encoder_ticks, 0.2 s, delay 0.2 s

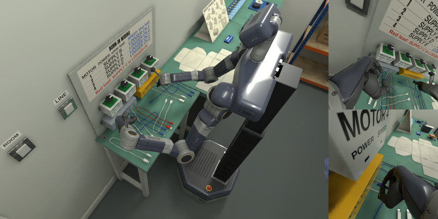R joints -9 37 -40 63 -15 -98 138, 565 -76 77, 41 11 -90, 3 -99 -10, 0, tips 19 35 106, 19 55 108, 6 45 62, -10 43 56, -22 42 51. L joints 65 38 -22 86 72 -99 26, 473 362 291, 9 -87 -48, -93 -25 26, 10, tips 17 -29 106, 18 -65 108, 6 -43 75, -10 -40 66, -21 -39 60. Torso joints 666. Base. Camera 17 817 1216, 28 -51 -81, -86 -51 2
1951,2470,1591,2763,1875,934,3615,0,19,35,106,19,55,108,6,45,62,-10,43,56,-22,42,51,2786,2479,1800,3032,2869,923,2344,10,17,-29,106,18,-65,108,6,-43,75,-10,-40,66,-21,-39,60,666,0,0,2048

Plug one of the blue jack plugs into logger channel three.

1947,2479,1594,2751,1878,939,3615,0,19,42,103,20,50,105,6,45,62,-10,43,56,-21,41,51,2786,2479,1800,3032,2869,923,2344,10,17,-29,105,17,-65,108,6,-43,74,-10,-41,66,-21,-39,60,666,0,0,2048
